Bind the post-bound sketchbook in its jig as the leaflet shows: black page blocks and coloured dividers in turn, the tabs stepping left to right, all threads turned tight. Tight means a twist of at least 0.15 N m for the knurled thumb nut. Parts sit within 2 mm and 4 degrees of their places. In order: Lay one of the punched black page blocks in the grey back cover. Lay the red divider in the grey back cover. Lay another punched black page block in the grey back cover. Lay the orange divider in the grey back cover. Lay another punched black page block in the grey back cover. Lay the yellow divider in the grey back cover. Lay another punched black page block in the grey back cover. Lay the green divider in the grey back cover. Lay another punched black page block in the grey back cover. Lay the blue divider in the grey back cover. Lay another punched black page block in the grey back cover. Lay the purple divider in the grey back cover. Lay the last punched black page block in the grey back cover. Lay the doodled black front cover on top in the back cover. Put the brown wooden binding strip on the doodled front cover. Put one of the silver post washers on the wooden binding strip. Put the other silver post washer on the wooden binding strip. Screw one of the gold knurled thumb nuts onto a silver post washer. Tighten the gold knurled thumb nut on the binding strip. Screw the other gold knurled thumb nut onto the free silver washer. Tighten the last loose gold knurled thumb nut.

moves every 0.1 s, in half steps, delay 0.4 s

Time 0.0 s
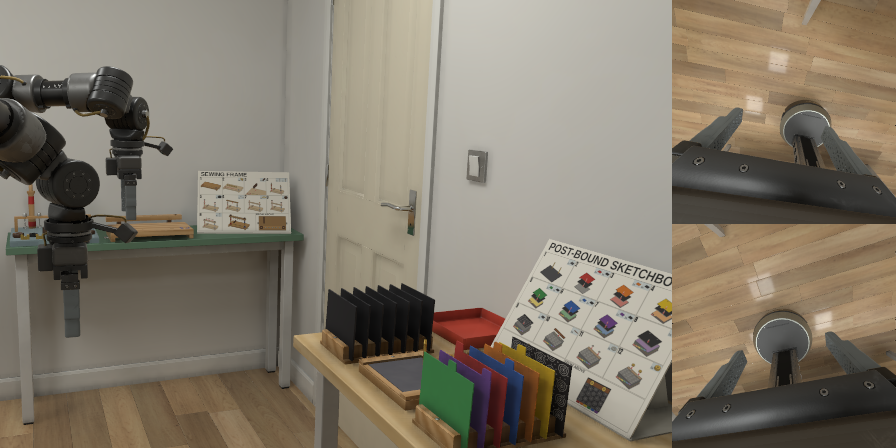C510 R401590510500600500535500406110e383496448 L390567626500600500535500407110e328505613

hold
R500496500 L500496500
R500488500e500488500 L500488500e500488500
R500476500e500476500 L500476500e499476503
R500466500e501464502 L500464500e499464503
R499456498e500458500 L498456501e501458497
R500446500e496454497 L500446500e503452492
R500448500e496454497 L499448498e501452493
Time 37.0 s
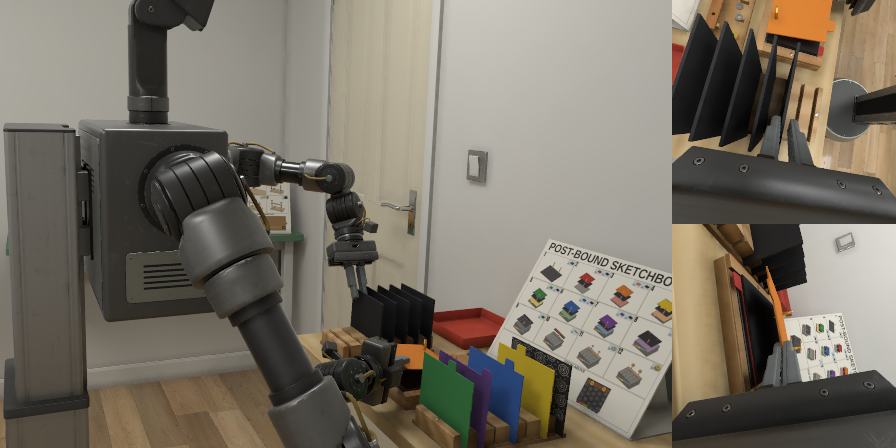C510 R538625569559513580513401507001e504614451 L518613638518587454408498461004e445543679

hold
hold
R500500500500500500510 L500484500
R500500500500500500508 L500462500
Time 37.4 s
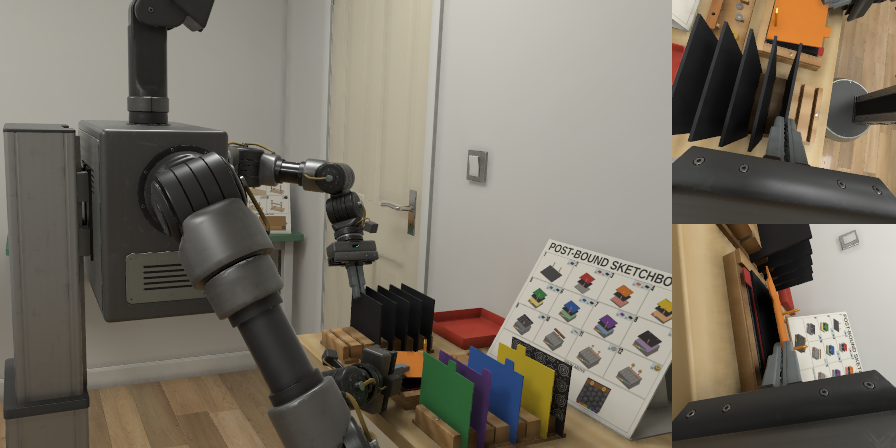C510 R538628569559514580514401506001e504614451 L518613638518587454408498461003e445543679

L500434500
L500412500
L501396497e498426501
L502394495500500500500e498412496
L502410486502500495500e490426498
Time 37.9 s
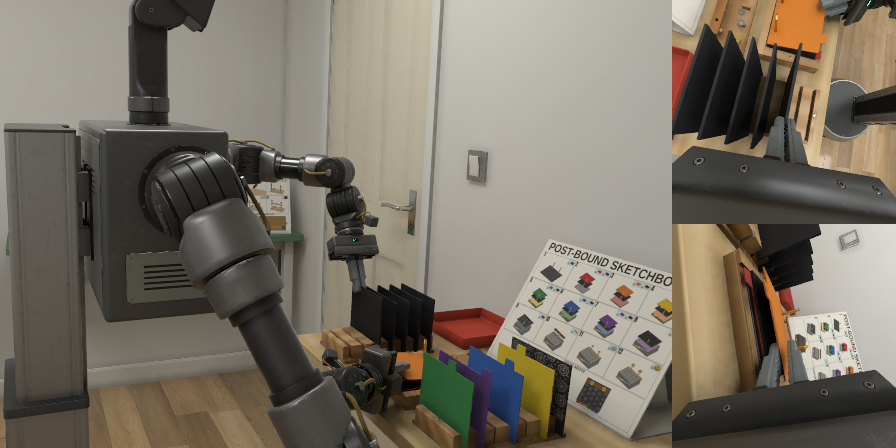C510 R538628569559514580514401507011e504614451 L519608638518587454408498461003e445541679

R499500498 L501432473505500487500
R492500493 L502460457509500478500
R482498486500500500512 L504482443512500470500
R474496477499500503500 L504498434513500467500
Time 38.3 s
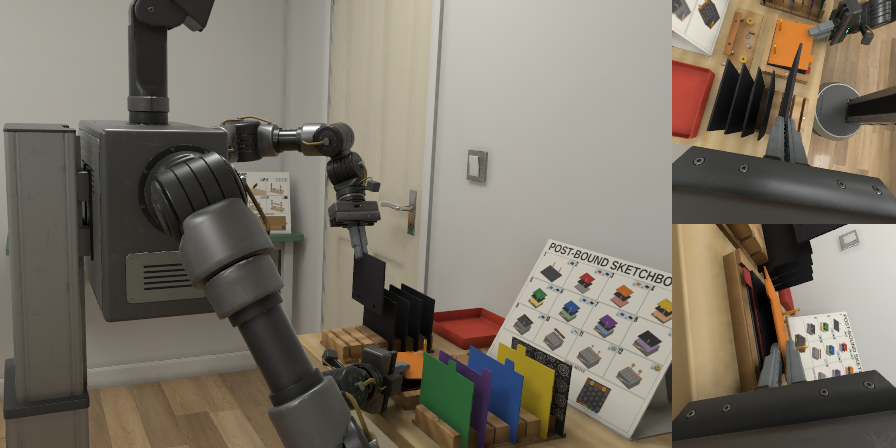C510 R538628569559514580514401506008e504614451 L519587637519587454408499460003e444528679

R471490467498500505500 L504504429514502465500
R477482460494500511500 L505508427514502465500
R493466461493500519500 L506510429513500463500
R511452462489498527500 L506512429513500463500
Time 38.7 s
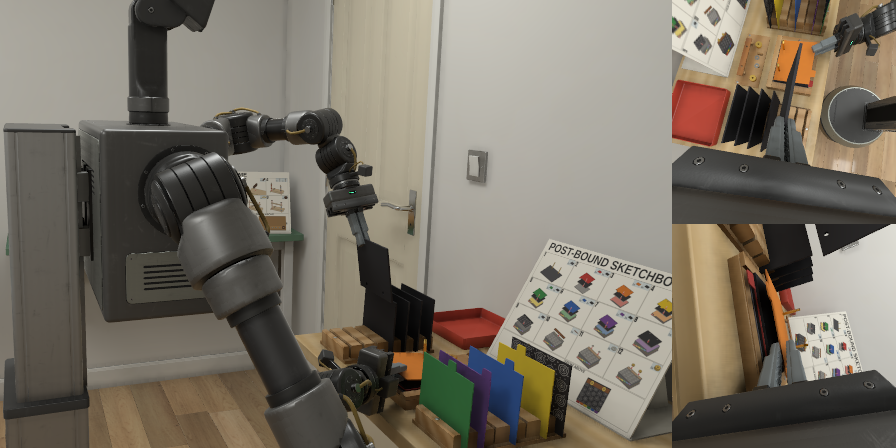C510 R536628567559514580515401507015e503614450 L520580628534586461410518461003e441523681

R519444465487498533500 L508514432514500465500e542516480
R521442466487500533500 L509516438513500467500e549520477
R520446468488500530500 L509514445512500470500
R517450470489498527500 L508514452511500473500
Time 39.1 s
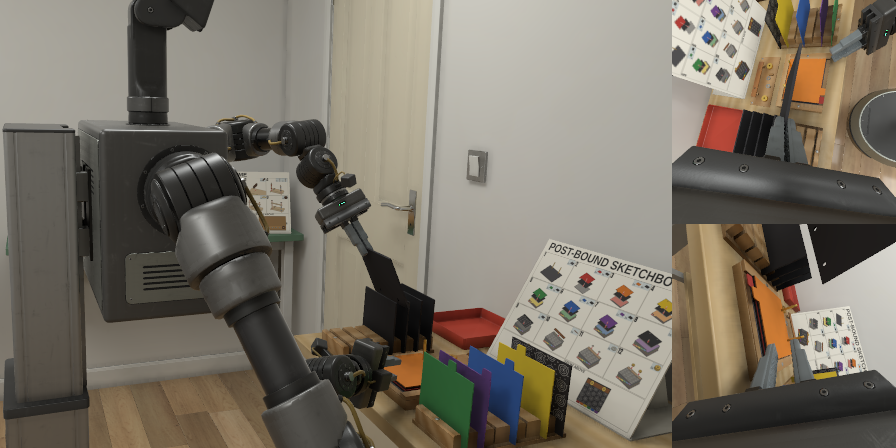C510 R532623559557524579525404511020e503612442 L521582613556577470418545465003e442527680

R516456473488498526500 L508520461510500475500
R516460473488500526500 L508524465509500476500
R518466472489502523500 L509526472509502478500
R521476475488500521500 L508526479509502481500
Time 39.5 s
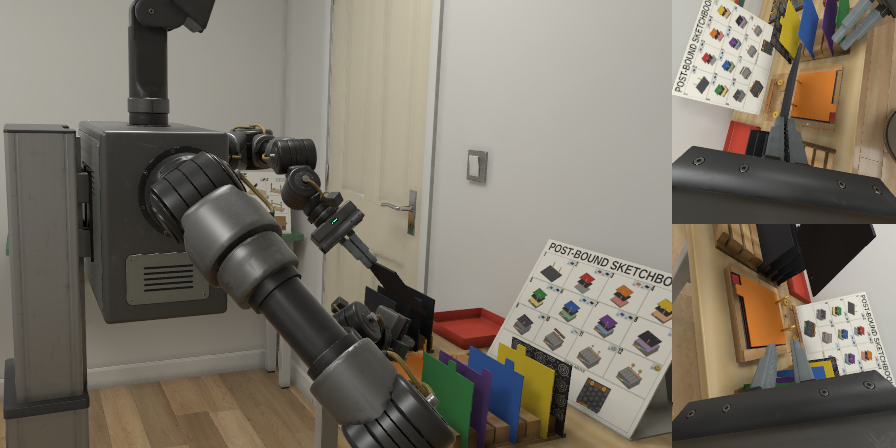C510 R536611552549542576545413519020e520594435 L523585600572565477431566470003e452532676

R523482478490500520500 L508528483507500481500
R525484482490500520500 L509528481505500482500
R524486484491500518500 L508526483505500482500
R525492488492500515500 L508522485505502482500
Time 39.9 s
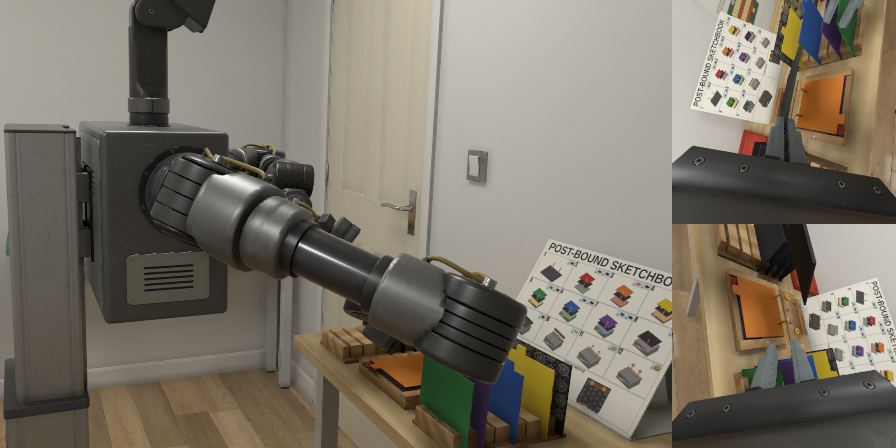C510 R540603547541555573559423525020e538562434 L525590593582554481443578476003e458543671

R526498490493500514500 L507520492508500483500
R527498492493500514500 L506520495506498484500
R529498491493500514500 L508522498506498484500
R530500493493500514500 L511522499506498484500
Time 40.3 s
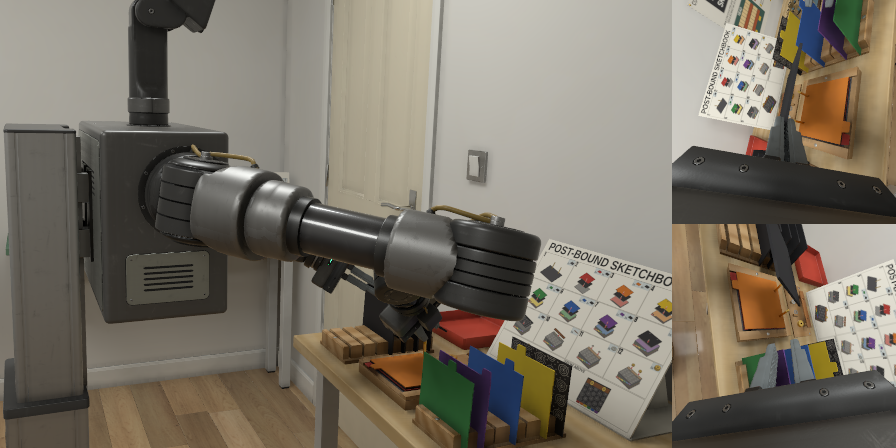C510 R545600543534564569568433529020e542546434 L527596589587545483452585480003e451570669

R544502490491500519500 L514530496508498479500
R564506485489500527500 L517542490509498472500
R578506483487500533500 L515548489511498471500
R582506481486500535500 L507544492510498475500
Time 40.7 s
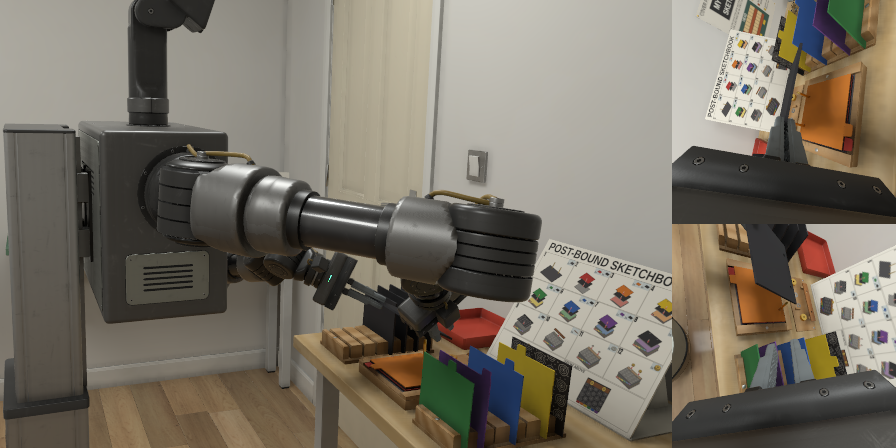C510 R551599541527570566575442532020e542541434 L528602587591537484460590484003e433602656

R585506482484500536500 L503534496509500481500
R583506483484500536500 L500524500507500486500
R580504482483500534500 L498514501504500489500
R576504482484500532500e526470603
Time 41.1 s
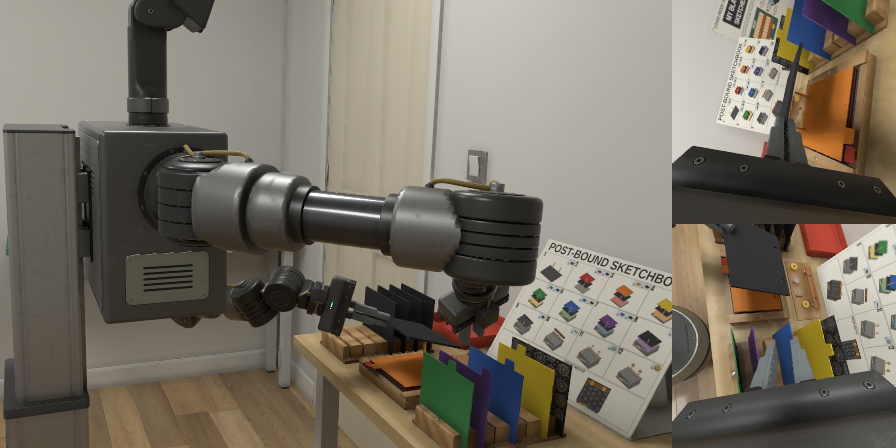C510 R564600538511579560585461536020e543537436 L531611585597522487476597490003e421618639

R564502485488502526500e522472598
R546502490491502519500
R526500494494500511500 L499500498
hold
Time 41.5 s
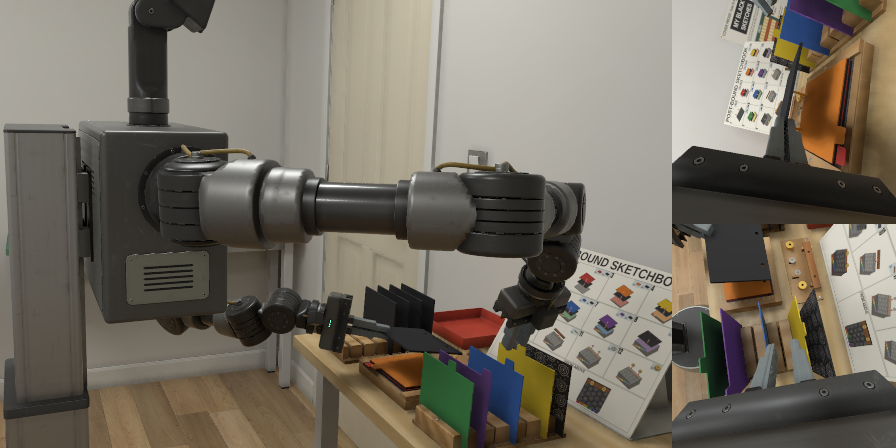C510 R582602534489586550591489540020e548533450 L531616585598514488485599494003e416621635

hold
hold
hold
hold
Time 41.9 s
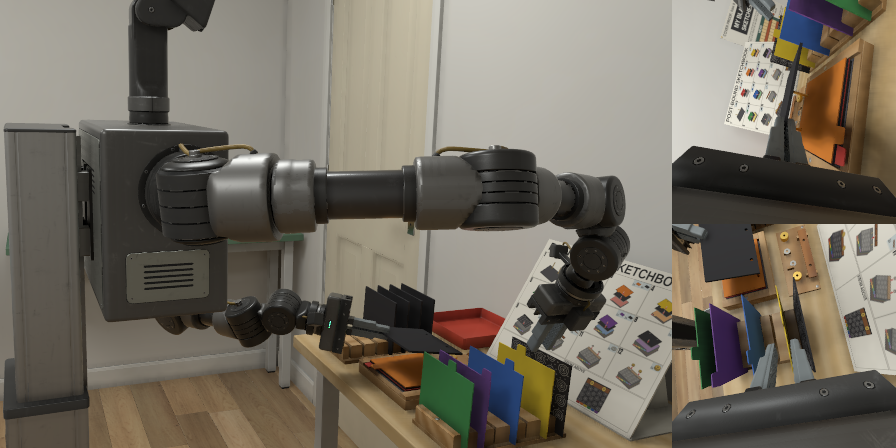C510 R590602533478586546592502540020e551528468 L531616585598514488486599494003e415620635

hold
hold
R500502500
R500516500 L500500500
